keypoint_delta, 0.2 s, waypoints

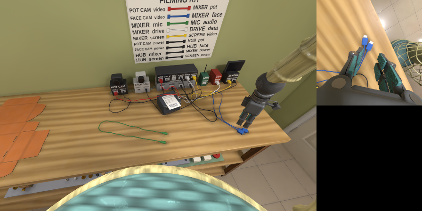R 440 536 379, 7 100 -4, -61 1 -79, 41. Base. Head 3 48. Camera 640, 0 75 67, 100 0 0

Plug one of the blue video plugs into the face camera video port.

R559540488478501505500500511 B500500500 E500499
